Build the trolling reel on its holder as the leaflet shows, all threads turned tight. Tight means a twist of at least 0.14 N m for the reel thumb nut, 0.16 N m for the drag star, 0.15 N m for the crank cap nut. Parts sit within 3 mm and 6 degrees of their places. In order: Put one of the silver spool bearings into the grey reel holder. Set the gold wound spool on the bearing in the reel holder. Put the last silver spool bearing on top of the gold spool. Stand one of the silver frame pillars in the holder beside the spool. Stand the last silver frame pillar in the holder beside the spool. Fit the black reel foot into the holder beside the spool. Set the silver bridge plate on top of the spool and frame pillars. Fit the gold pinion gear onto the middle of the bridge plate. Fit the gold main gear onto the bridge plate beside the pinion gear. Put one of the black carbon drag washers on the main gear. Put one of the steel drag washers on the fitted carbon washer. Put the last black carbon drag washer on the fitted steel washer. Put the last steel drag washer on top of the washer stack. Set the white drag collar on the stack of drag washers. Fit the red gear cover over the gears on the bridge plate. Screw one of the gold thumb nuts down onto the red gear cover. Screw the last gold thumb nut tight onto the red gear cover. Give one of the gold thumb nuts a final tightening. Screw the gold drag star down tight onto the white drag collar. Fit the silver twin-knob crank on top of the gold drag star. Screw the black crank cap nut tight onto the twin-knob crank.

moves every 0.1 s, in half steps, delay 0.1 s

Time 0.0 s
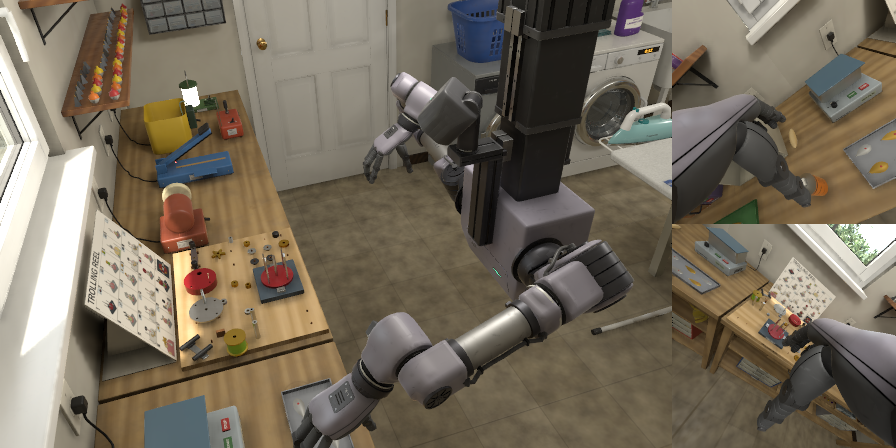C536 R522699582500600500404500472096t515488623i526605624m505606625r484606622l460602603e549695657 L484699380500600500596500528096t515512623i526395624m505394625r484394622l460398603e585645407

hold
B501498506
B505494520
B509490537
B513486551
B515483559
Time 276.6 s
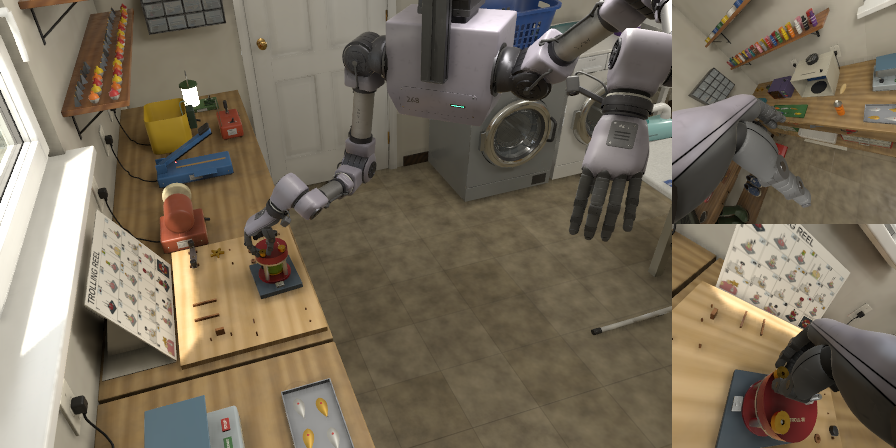C536 R428742555501600500401501512013t514531624i522559625m505560626r488543555l472540551e500713619 L585622421500600500548500588096t515512623i526395624m505394625r484394622l460398603e636567511

R498502500502600500500
R498502502502592500500
R498500500502560500500
hold
R500502500500504500500
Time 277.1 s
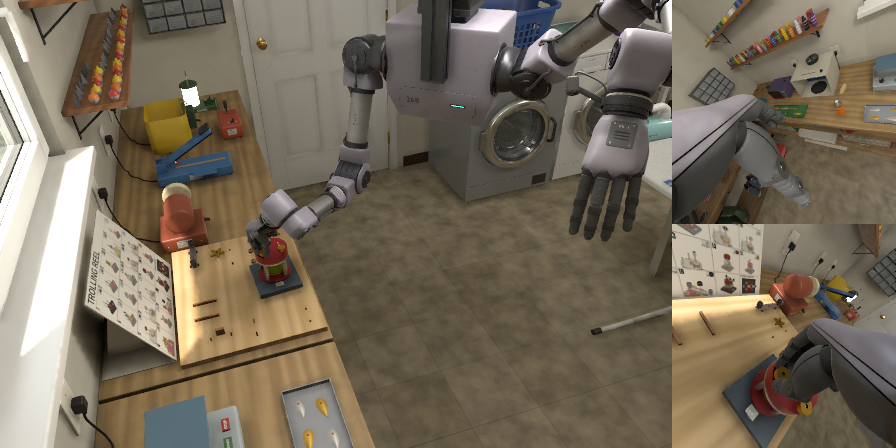C536 R427742556500600500433500575013t513531624i522559625m505560626r488543555l472540551e495710599 L585622421500600500548500588096t515512623i526395624m505394625r484394622l460398603e636567511

Rt505522492m500490495
hold
Rt504517495i499493497m500492496
R500500500500496500500t500506499i500498499m500497499
R498500500500490500500t499500500i500501500m500500501
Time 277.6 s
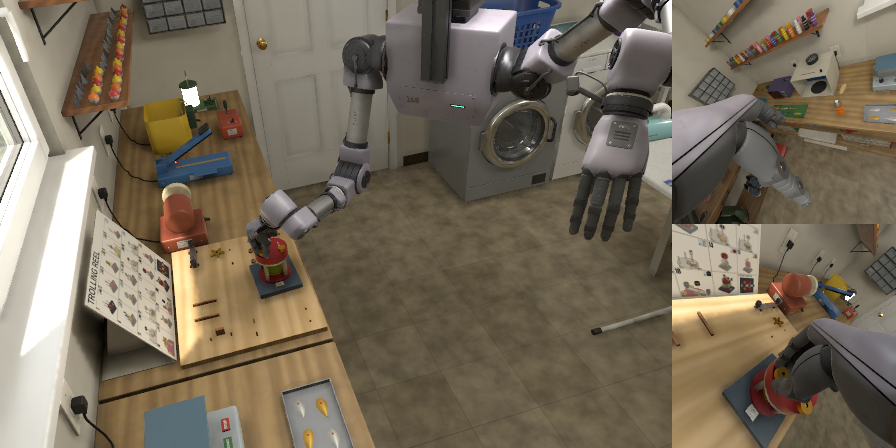C536 R427742556500600500434500575014t514531624i522559625m505560625r488543555l472540551e495709599 L585622421500600500548500588096t515512623i526395624m505394625r484394622l460398603e636567511

R500500500500482500500t499500500m500501500
R500500500500472500500t499500500m500501500
R500502500500440500500t500500499i500501500m500501500
R500502500500410500500t500498499i500503500m500503500
R502500502500396500500t500494499i501507500m500508499r500499503l500499502
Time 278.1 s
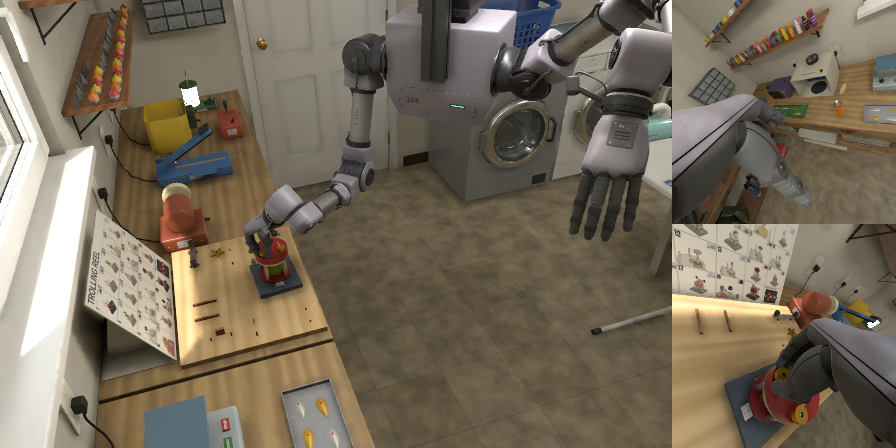C536 R427742555501600501411500546019t513528625i522561625m505562626r488543555l472540551e498711604 L585622421500600500548500588096t515512623i526395624m505394625r484394622l460398603e636567511

R502498500498394500500t501494500r500497506l500499504
R502498500498392500500t501498500i500504500r500497506l500499504
R500500502498394500500t501501500i500502500m500501500r500499506l500499504
R500500502498394500500r500500504l500499504
R502498500498394498500r500500503l500499503
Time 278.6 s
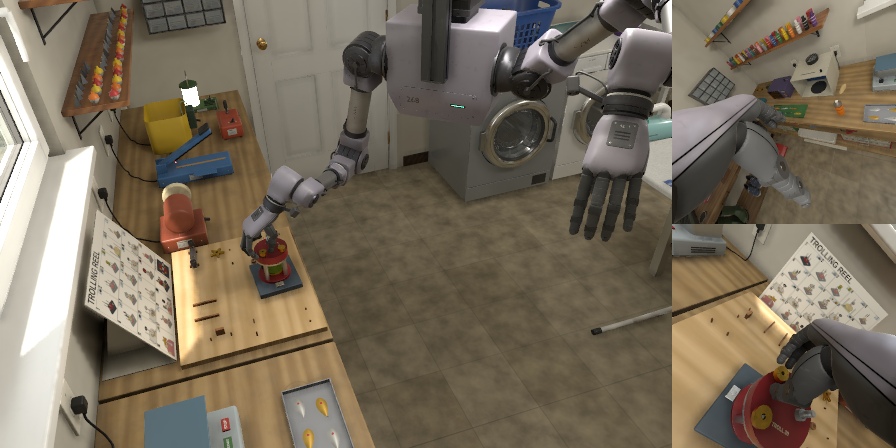C536 R428742556500600501413501451030t514524624i522568625m505570625r489540563l473539557e495711631 L585622421500600500548500588096t515512623i526395624m505394625r484394622l460398603e637567511

R502498500498394498500l500499502
R500498502498392498500r500500501
R500500504498392498500
R500498502498396498500
R500498502500394498500
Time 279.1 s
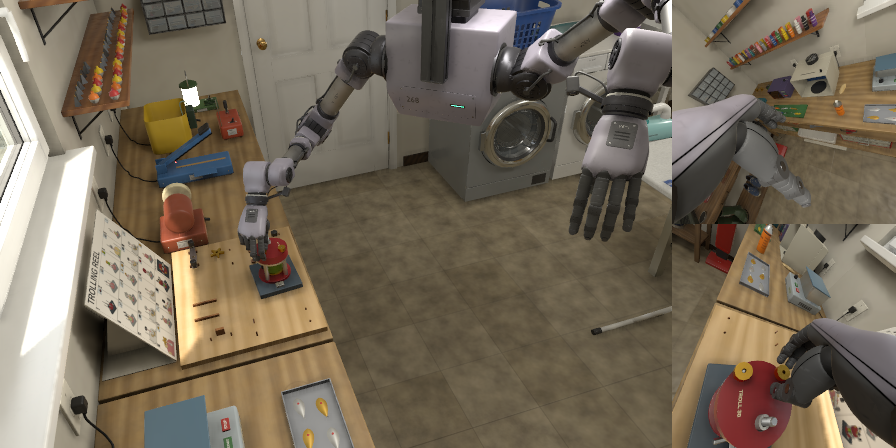C536 R428742556499600501495501400029t514525624i522569625m505569625r489540566l473537559e467695652 L585622421500600500548500588096t515512623i526395624m505394625r484394622l460398603e636567511

R498496500500394496500
R498496500500394496500
R498496500500392498500
R500498500500392498500
R500498500502398498500
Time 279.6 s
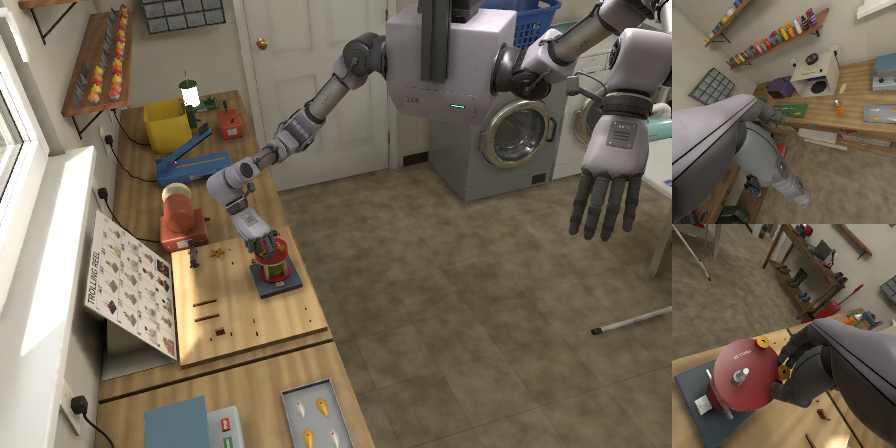C536 R428742557499600499581501441029t514525624i522569625m505569625r489540566l473537559e454692636 L585622421500600500548500588096t515512623i526395624m505394625r484394622l460398603e636567511

R500498500502436498500
hold
R500498502
hold
Rt501501500m500498500
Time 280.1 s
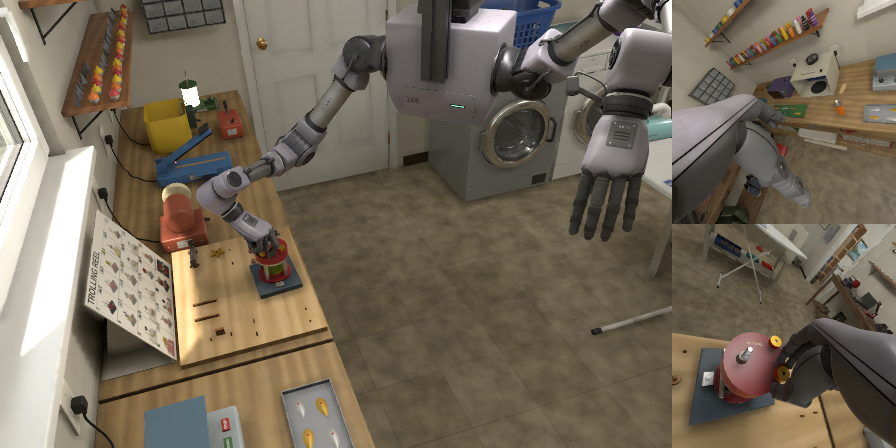C536 R428742556500600499597500476029t514525624i522569625m505569625r489540566l473537559e455695620 L585622421500600500548500588096t515512623i526395624m505394625r484394622l460398603e636567511

Rt501504500i500497500m500495500
R500502498500504500500
R500502498500506500500t500504500i500497500m500495500
Rt500503500i500497500m500495500
R500498500500504500500t500503500i500497500m500495500
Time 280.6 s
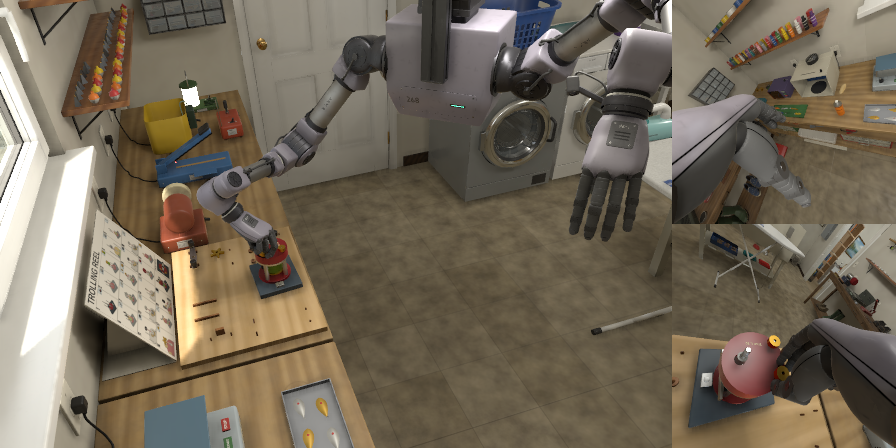C536 R428742556500600500596500473020t515529624i522565625m505563625r489540566l473537559e455695620 L585622421500600500548500588096t515512623i526395624m505394625r484394622l460398603e636567511

R500498500500506500500t500503500i500496500m500495500
R500500500500508500500t500499500i500496500m500500499
R500500500500518500500i500496500m500500499
R498500500500554500500t500501500i500501500m500498499
R498502500500588502500t501509498i500498499m500494499r500500499l500500499
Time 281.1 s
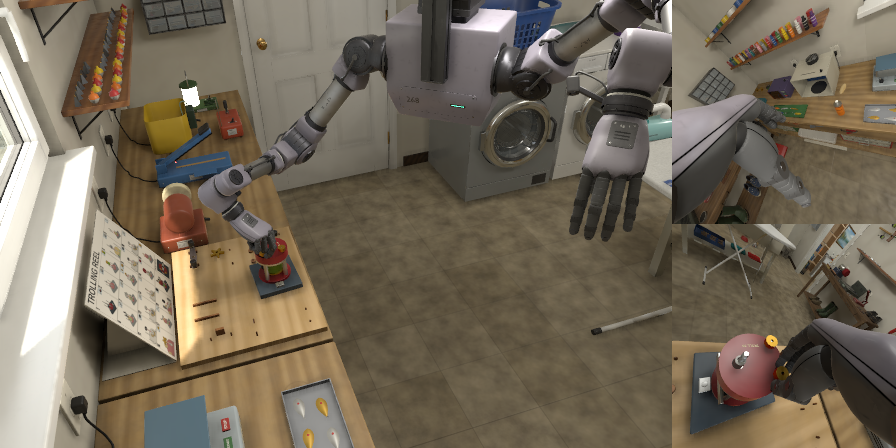C536 R428742556500600500592500461018t515528624i522561625m505561625r489540566l473537559e455694623 L585622421500600500548500588096t515512623i526395624m505394625r484394622l460398603e637567511

R498500500500604500500t501517496i500494498m500491497r500500497l500500498
R500500500500606500500t502521493i499489497m500488495l500500497
R500500500498608500500r500500497
R500500500498608500500i499489496r500500497l500500498
R500500498498608502500l500500498
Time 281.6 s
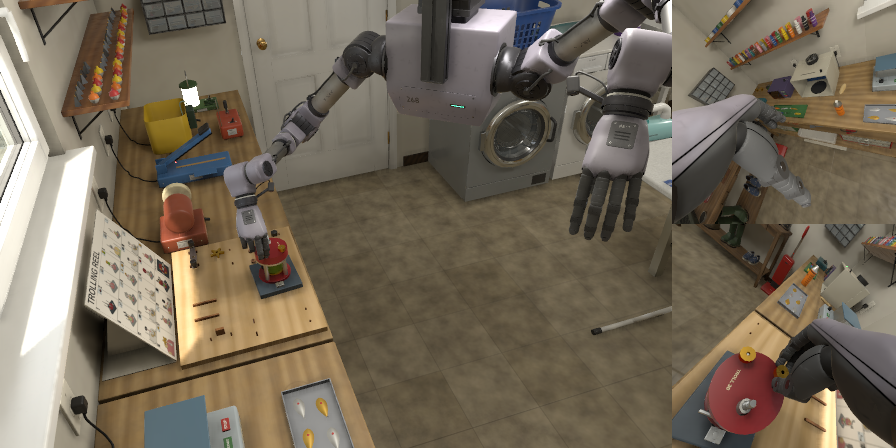C536 R428742556500600501519501402014t515532624i522562625m505560625r489540562l473537556e457690649 L585622421500600500548500588096t515512623i526395624m505394625r484394622l460398603e637567511

R500500498498606502500r500500497l500500498
R498500498498608502500
R498500498500606502500i499491497r500501497l500501498
R498500498502610502500
R498500500502610502500
